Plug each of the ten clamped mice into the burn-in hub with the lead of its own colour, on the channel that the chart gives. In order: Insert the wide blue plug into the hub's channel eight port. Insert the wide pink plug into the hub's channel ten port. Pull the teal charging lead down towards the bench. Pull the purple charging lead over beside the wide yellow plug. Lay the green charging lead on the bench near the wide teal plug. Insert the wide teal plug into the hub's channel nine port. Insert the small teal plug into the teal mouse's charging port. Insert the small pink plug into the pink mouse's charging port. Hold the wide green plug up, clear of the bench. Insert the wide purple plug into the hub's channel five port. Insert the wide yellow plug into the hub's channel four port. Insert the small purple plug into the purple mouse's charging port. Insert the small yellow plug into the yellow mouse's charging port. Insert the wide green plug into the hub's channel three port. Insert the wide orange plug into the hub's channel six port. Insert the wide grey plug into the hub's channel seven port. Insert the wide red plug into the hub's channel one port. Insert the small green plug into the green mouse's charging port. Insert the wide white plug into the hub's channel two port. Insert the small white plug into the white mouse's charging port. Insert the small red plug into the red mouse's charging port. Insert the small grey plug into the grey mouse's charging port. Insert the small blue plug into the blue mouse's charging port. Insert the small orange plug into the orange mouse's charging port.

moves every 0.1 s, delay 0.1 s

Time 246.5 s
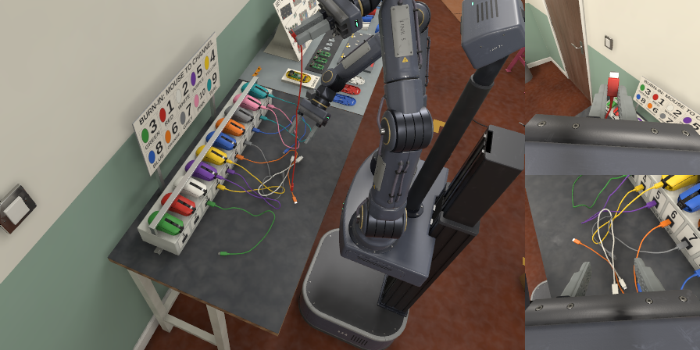C553 R539763491451571449427500569064e621665526 L521625434414538466463500593015e582653395

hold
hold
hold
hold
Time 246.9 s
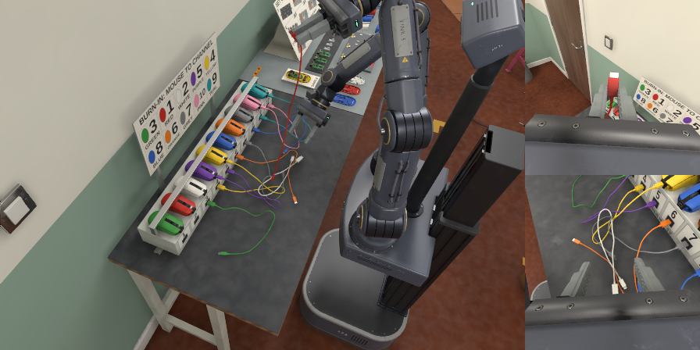C553 R539763491451571449427500569064e621665526 L521625434414538466463500593015e582653395

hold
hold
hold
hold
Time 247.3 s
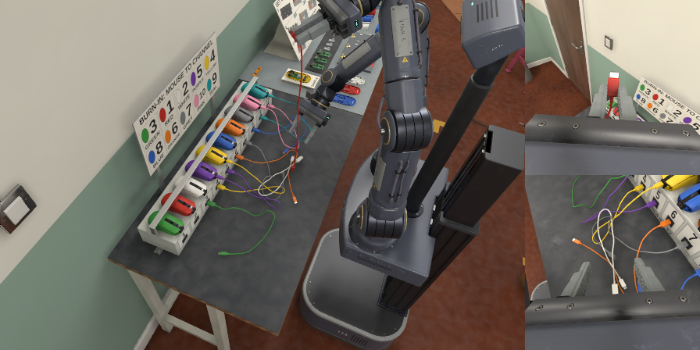C553 R539763491451571449427500569064e621665526 L521625434414538466463500593015e582653395

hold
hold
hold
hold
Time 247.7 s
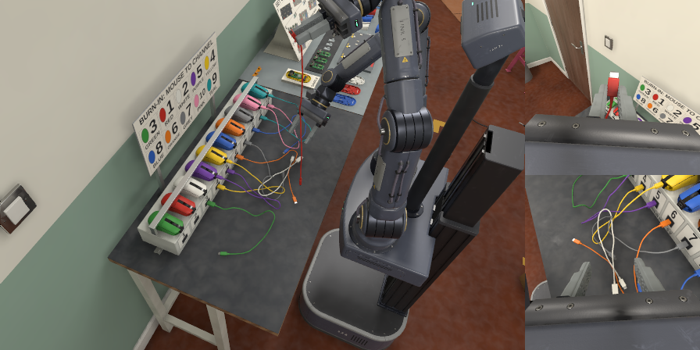C553 R539763491451571449427500569064e621665526 L521625434414538466463500593015e582653395

L499509492500501499500
L497520485501501497500
L495530478502502496500
L494536475502502494500
